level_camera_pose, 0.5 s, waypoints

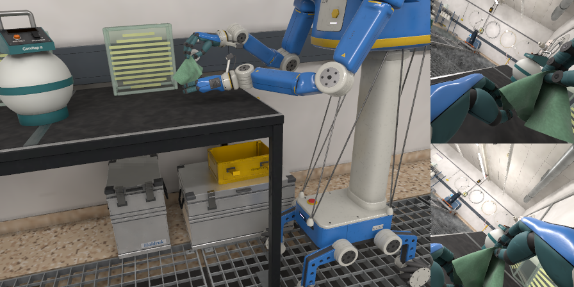R -106 155 1273, -65 71 -29, -65 -71 -28, 0, tips 16 42 123, 22 54 125, 5 52 124. L -116 264 1244, -76 26 60, 62 0 78, 18, tips 15 -31 124, 21 -63 125, 4 -64 125. Base. Camera 1172, -2 37 93, 100 6 0
R474539568435571471435429472000t500500500i500500500m500500500 L471566561424526560562500578018t500500500i500500500m500500500 B500500500

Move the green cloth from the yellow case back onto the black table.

R474539568435570471436429472000t502515494i498488495m500498499 L471566561424526560562501578006t500496501i500506501m500506501 B501500500
